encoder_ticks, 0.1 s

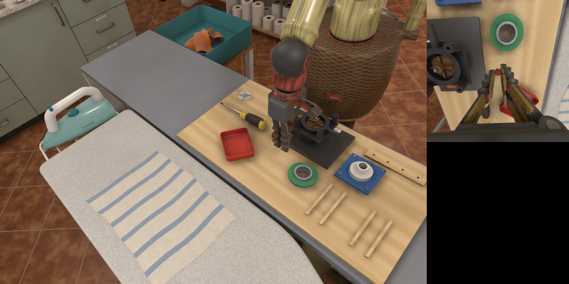R joints 9 19 31 83 1 47 102, 624 -89 82, -2 1 -100, 93 -36 -2, 13. Torso joints 243. Camera 1192 33 747, -56 -35 -75, -41 90 -12
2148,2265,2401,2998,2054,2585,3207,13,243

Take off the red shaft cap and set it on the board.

2150,2292,2419,2991,2052,2539,3207,0,243
